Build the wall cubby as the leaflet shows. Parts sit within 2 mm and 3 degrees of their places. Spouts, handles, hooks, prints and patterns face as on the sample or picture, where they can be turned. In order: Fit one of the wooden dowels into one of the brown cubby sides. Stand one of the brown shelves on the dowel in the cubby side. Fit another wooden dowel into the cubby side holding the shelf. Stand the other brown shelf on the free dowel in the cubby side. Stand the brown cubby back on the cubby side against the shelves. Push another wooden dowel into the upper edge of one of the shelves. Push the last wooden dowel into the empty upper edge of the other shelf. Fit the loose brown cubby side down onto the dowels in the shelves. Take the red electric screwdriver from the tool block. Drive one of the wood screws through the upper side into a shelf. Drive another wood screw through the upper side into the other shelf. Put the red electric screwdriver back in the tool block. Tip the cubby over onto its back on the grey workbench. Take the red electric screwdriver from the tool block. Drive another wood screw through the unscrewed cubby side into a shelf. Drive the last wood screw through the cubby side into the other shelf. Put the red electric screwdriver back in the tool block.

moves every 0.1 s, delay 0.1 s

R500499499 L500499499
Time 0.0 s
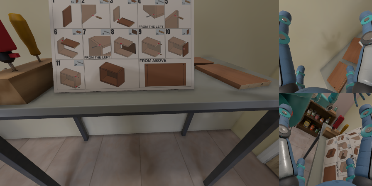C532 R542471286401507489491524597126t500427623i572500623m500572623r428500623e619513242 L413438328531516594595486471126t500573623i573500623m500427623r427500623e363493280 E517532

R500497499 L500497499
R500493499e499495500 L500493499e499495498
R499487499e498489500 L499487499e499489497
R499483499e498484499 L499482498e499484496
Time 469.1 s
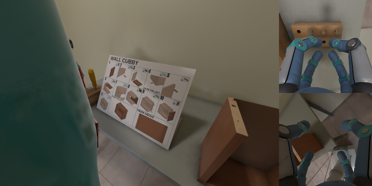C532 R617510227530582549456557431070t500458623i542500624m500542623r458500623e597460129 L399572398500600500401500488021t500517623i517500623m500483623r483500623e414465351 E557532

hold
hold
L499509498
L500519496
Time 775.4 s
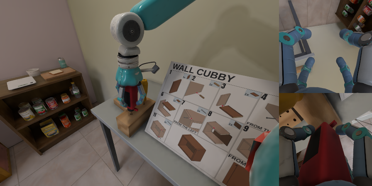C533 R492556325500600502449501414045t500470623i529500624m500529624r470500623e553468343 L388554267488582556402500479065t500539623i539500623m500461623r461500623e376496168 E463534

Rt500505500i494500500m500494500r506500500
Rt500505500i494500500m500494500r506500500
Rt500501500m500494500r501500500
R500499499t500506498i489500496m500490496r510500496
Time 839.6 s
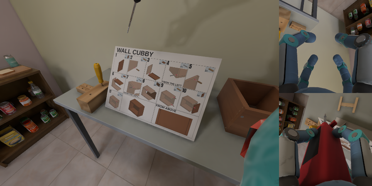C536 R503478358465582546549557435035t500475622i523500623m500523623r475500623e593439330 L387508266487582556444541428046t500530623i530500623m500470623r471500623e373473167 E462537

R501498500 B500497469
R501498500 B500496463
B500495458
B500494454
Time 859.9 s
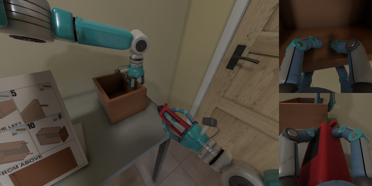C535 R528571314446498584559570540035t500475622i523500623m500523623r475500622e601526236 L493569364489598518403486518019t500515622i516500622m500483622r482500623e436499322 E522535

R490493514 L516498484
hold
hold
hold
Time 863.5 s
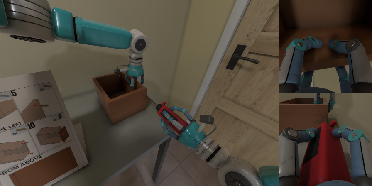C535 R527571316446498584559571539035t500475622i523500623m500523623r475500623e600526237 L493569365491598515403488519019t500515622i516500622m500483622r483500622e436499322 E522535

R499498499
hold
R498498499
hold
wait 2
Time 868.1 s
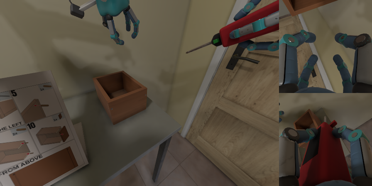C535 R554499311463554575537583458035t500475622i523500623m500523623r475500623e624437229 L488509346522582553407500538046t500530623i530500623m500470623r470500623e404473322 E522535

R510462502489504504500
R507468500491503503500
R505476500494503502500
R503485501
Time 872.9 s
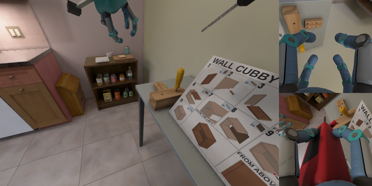C535 R558484313464564568529577443035t500475622i523500623m500523623r475500623e608412226 L487509346522582553407500538046t500530623i530500623m500470623r470500623e401473320 E522535

B500579537
B499581535
B499583531
B499585525
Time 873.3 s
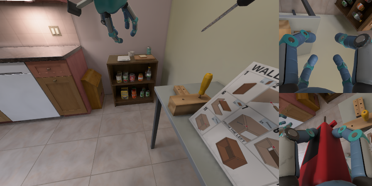C535 R558484313464564568529577443035t500475622i523500623m500523623r475500623e608412225 L487509346522582553407500538046t500530623i530500623m500470623r470500623e402473320 E522535

B499587521
B498588518
L500499500 B498590513
B498591512
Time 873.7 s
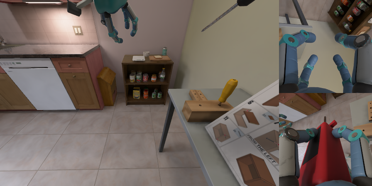C535 R558484313464565567529576443035t500475622i523500623m500523623r475500623e608412224 L487509346522582553408500538046t500530623i530500623m500470623r470500623e403473320 E522535

B497591514
B498593501
R501499499 L502499500 B497594500
B496593505
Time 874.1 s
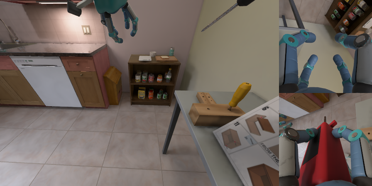C535 R558484313464564567529576443035t500475622i523500623m500523623r475500623e608412223 L487509346522582553407500538046t500530623i530500623m500470623r470500623e403473321 E522535

B496593507
L498498498
hold
hold
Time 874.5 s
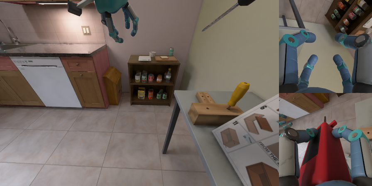C535 R558484312464564568529577443035t500475622i523500623m500523623r475500623e608412225 L487508346522582553407500538046t500530623i530500623m500470623r470500623e403473322 E522535

R502499501
hold
hold
hold
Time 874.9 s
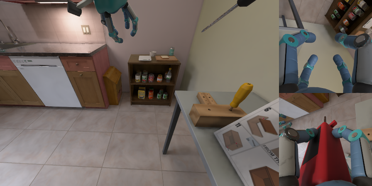C535 R558484312464564568529577443035t500475622i523500623m500523623r475500623e607412223 L487509346522582553408500538046t500530623i530500623m500470623r470500623e403473321 E522535

R496498501
hold
R500499501 B500500497
R505498497500501500500 L505498499500501500500 E488501
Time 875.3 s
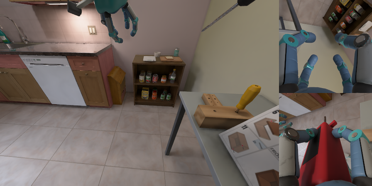C535 R558484313464565567530576443035t500475622i523500623m500523623r475500623e608412221 L487509346522582553407500538046t500530623i530500623m500470623r470500623e405473322 E522535

R504496490501501500500 L506496496 E462502
L504498498 E428504
R497499502500499500500 L497500501 E401505
R495498500 L494499498 E389506
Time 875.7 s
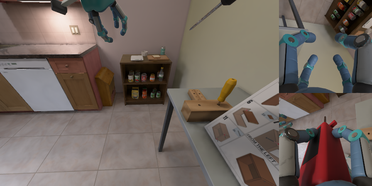C536 R543484321453564561539577449035t500475622i523500623m500523623r475500623e609412242 L467509342512582556402500521046t500530623i530500623m500470623r470500623e389473303 E512536

R496497498500499500500 L496497495500499500500 E396506
E422505
L499499499
hold
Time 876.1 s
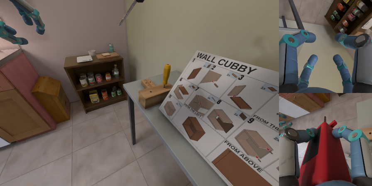C537 R501484331432564535557577470035t500475622i523500623m500523623r475500623e593411286 L424508319488582556402500479046t500530623i530500623m500470623r470500623e369473252 E488537

hold
hold
hold
hold
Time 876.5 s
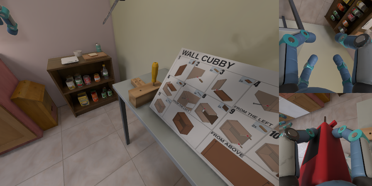C537 R497483331431564533558577472035t500475622i523500623m500523623r475500623e591411289 L420508316486582555403500475046t500530623i530500623m500470623r470500623e368473247 E485538

hold
R501501500498504500500
R501505501496508499500
R501510503493512499500
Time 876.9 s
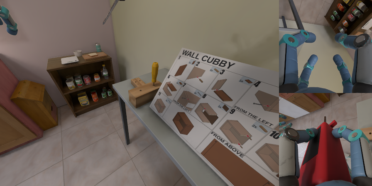C537 R498484332432565534557576468035t500475622i523500623m500523623r475500623e591413291 L420508316486582555403500475046t500530623i530500623m500470623r470500623e368473246 E485538

R501512504492515499500
R501513505492516499500
R501513505492516499500
R501513504492516499500
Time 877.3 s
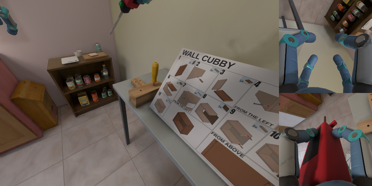C537 R498491335442571540549570447035t500475622i523500623m500523623r475500623e588417296 L420508316486582555403500475046t500530623i530500623m500470623r470500623e368473246 E485538

R501513504492516499500 L500498500
R501512505491515499500
R501513505491516499500 L501499499
R501513505492516498500
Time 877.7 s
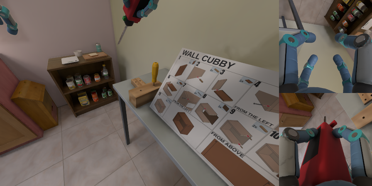C537 R499498338454578543533559426035t500475622i523500623m500523623r475500623e582419299 L420508316486582555403500475046t500530623i530500623m500470623r470500623e368473247 E485538

R501512505492515498500
R501512505492516499500
R501513505492516499500
R501513505491516499500
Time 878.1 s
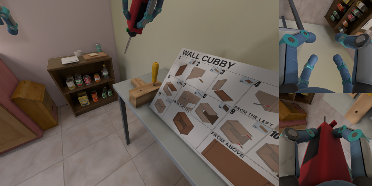C537 R499505340466584542515549414035t500475622i523500623m500523623r475500623e576421302 L420508316486582555403500475046t500530623i530500623m500470623r470500623e368473247 E485538

R501513505491516499500
R501513505492515499500
R501512505492515499500e485508506
R502512506492516499500e485509506
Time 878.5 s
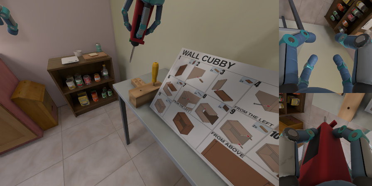C537 R500511343476590537497538408035t500475622i523500623m500523623r475500623e570425305 L420508316486582555403500475046t500530623i530500623m500470623r470500623e368473247 E485538

R501512506492516499500e487511506
R501513505491515499500e488513507
R501513505491515499500 L500498499
R501513505492516499500
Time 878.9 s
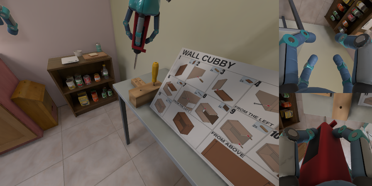C537 R501519346487595528473524407035t500475622i523500623m500523623r475500623e565430308 L420508316486582555403500475046t500530623i530500623m500470623r470500623e368473247 E485538

R501512506492516498500
R502512506492516498500
R502513506492516499500
R501513506492515499500
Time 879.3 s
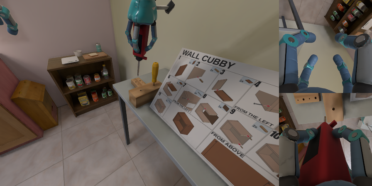C537 R501525348495598520454515413035t500475622i523500623m500523623r475500623e560437311 L420508316486582555403500475046t500530623i530500623m500470623r470500623e368473247 E485538

R501513505492515499500
R502512505492516499500e489517505
R502511505492515499500e489517504
R501509504494511499500
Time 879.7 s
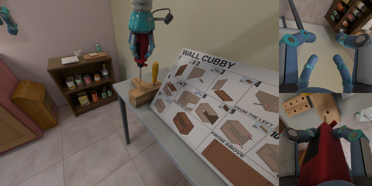C537 R502531351499600507435505425035t500475622i523500623m500523623r475500623e556445313 L420508316486582555403500475046t500530623i530500623m500470623r470500623e368473247 E485538

R501506503496508499500
R501502501498505500500
hold
hold
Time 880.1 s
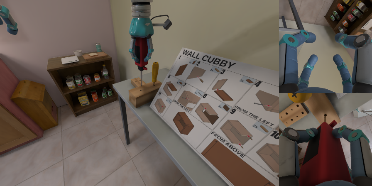C537 R502534352501600501427501432035t500475622i523500623m500523623r475500623e555449314 L420508316486582555403500475046t500530623i530500623m500470623r470500623e368473247 E485538

R500497499
R500498499
R500503499
R500509500
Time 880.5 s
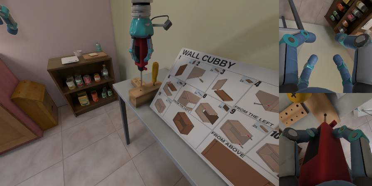C537 R502535352500600502427501432035t500475622i523500623m500523623r475500623e555449314 L420508316486582555403500475046t500530623i530500623m500470623r470500623e368473247 E485538

R500511500
R499510499
R499509499
R500508499
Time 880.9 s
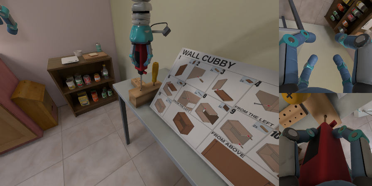C537 R502540353500600502427501432035t500475622i523500623m500523623r475500623e554453315 L420508316486582555403500475046t500530623i530500623m500470623r470500623e368473247 E485538

R501503499
hold
hold
hold
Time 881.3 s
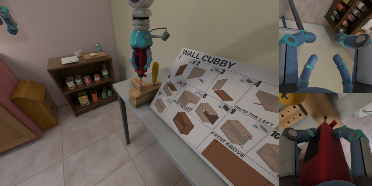C537 R502542353500600502427501432035t500475622i523500623m500523623r475500623e554454315 L420508316486582555403500475046t500530623i530500623m500470623r470500623e368473247 E485538

hold
hold
R501497498
hold
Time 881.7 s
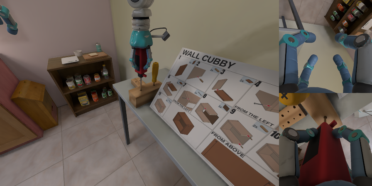C537 R502542353500600502427501432035t500475622i523500623m500523623r475500623e554454315 L420508316486582555403500475046t500530623i530500623m500470623r470500623e368473247 E485538

hold
hold
R500508499e495504500
R500518499
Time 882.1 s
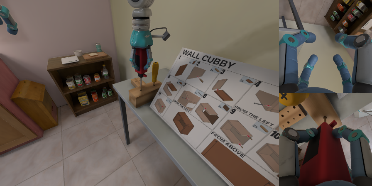C537 R502542353500600502427501432035t500475622i523500623m500523623r475500623e553455315 L420508316486582555403500475046t500530623i530500623m500470623r470500623e368472247 E485538

R500524499
R500523499
R501518498
R501512498
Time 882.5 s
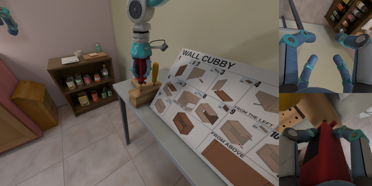C537 R502554353500600502427501432035t500475622i523500623m500523623r475500623e551462315 L420508316486582555403500475046t500530623i530500623m500470623r470500623e368473246 E485538

R500505498
hold
hold
Rt500521490i469500482m500470482r531500483
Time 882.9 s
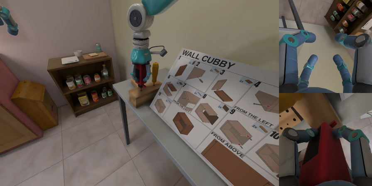C537 R502556353500600502427502432036t500474623i524500623m500524623r474500623e551464316 L420508316486582555403500475046t500530623i530500623m500470623r470500623e368473247 E485538

R500498499t500507498i488500496m500488496r512500496
Rt500499500i501500500m500501500r499500500
Rt500498500i502500500m500502500r498500500
Rt500497500i503500500m500503500r497500500
Rt500497500i503500500m500503500r497500500
Rt500488500i514500500m500514500r488500500
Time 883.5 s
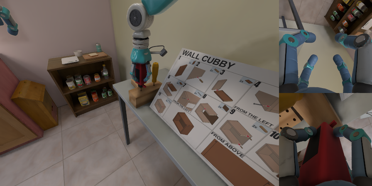C537 R502556353500600502427501432043t500470623i527500624m500527623r471500623e551464316 L420508316486582555403500475046t500530623i530500623m500470623r470500623e368473247 E485538

Rt500490500i512500500m500512500r490500500
R500499499t500493500
hold
hold
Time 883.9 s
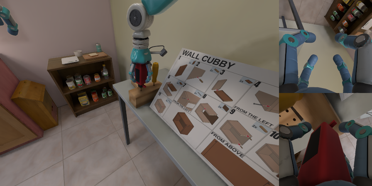C537 R502556353500600502427501432064t500461623i539500624m500538623r461500623e551464316 L420508316486582555403500475046t500530623i530500623m500470623r470500623e368473247 E485538

hold
R500487499
R500474499e504480498
R500465499e506474497
R501463499e506475497
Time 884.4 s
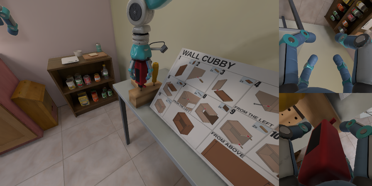C537 R502549352500600502427501432064t500461623i539500624m500539623r461500623e552457315 L420508316486582555403500475046t500530623i530500623m500470623r470500623e368473247 E485538

R501463500e505477497
R500464499
R500464499
R500464499
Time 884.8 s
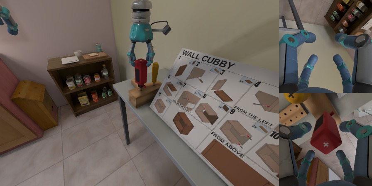C537 R502534352500600502427502432064t500461623i539500624m500539623r461500623e555448314 L420508316486582555403500475046t500530623i530500623m500470623r470500623e368473247 E485538

R501467499
R501473499e503485495
R500484499
R500494499
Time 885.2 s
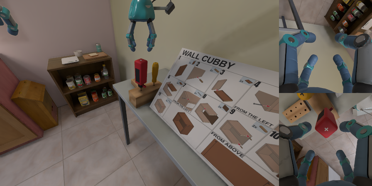C537 R502521353500600502427501432064t500461623i539500624m500539623r461500623e556442312 L420508316486582555403500475046t500530623i530500623m500470623r470500623e368473247 E485538

hold
hold
hold
hold
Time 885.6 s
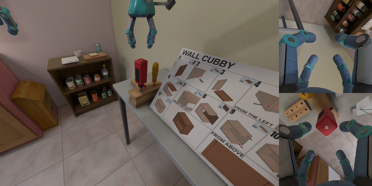C537 R502521353500600502427501432064t500461623i539500624m500539623r461500623e556442312 L420508316486582555403500475046t500530623i530500623m500470623r470500623e368473247 E485538

hold
hold
hold
hold
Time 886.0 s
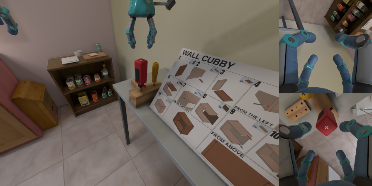C537 R502521353500600502427501432064t500461623i539500624m500539623r461500623e556442312 L420508316486582555403500475046t500530623i530500623m500470623r470500623e368473247 E485538

hold
hold
hold
hold
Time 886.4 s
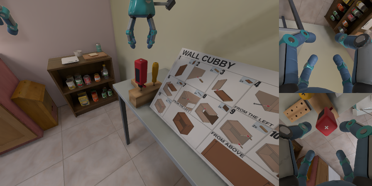C537 R502521353500600502427501432064t500461623i539500624m500539623r461500623e556442312 L420508316486582555403500475046t500530623i530500623m500470623r470500623e368473247 E485538

hold
hold
hold
hold
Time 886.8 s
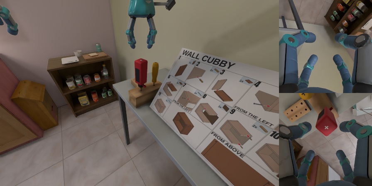C537 R502521353500600502427501432064t500461623i539500624m500539623r461500623e556442312 L420508316486582555403500475046t500530623i530500623m500470623r470500623e368473247 E485538

done
